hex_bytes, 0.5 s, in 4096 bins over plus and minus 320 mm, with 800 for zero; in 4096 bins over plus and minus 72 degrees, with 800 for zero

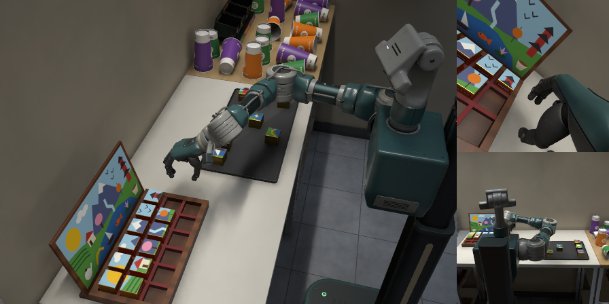R -129 936 972, -9 100 4, -97 -9 21, 50, tips 15 14 124, 24 79 125, 6 79 126, -10 41 62, -21 39 57. Base. Camera 1032, 0 66 75, 100 0 0

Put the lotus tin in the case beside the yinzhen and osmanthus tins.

41B7717FF8218017FF79F8008008008008008008008008008017FA819800800800800800800
